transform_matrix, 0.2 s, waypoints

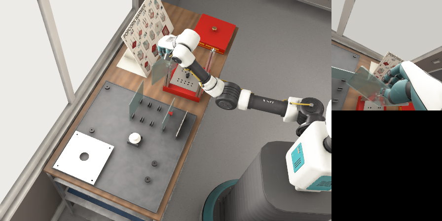R 613 -455 386, -6 -9 -99, 76 -65 2, 0, tips 16 39 124, 26 52 125, 4 52 124, -12 50 122, -28 51 110. Base. Camera 667 549 1583, -5 -52 -86, -100 -4 8
matrix: 0.644 0.763 -0.059 0.613 0.757 -0.646 -0.094 -0.455 -0.110 0.016 -0.994 0.386; gripper: 0.000; thumb: 0.016 0.039 0.124; index: 0.026 0.052 0.125; middle: 0.004 0.052 0.124; ring: -0.012 0.050 0.122; little: -0.028 0.051 0.110
base: 0.000 0.000 0.000

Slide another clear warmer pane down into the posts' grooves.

matrix: 0.789 0.609 -0.082 0.581 0.597 -0.791 -0.130 -0.492 -0.144 0.054 -0.988 0.422; thumb: 0.015 0.070 0.109; index: 0.020 0.036 0.117; middle: 0.004 0.046 0.121; ring: -0.011 0.044 0.119
